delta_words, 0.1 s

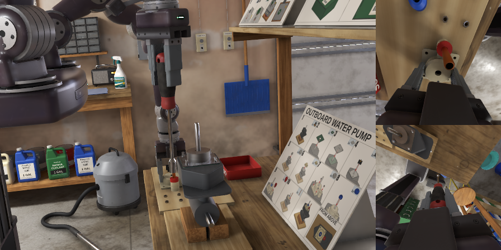R -47 101 806, -1 100 0, 68 1 -73, 32. L -85 496 1373, 0 100 0, -99 0 -14, 66. Base. Camera 533, -2 23 97, 100 7 0

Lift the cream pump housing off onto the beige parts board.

R right 0 close 10 L down 1 near 1 tipaway 0 open 18 B500500500
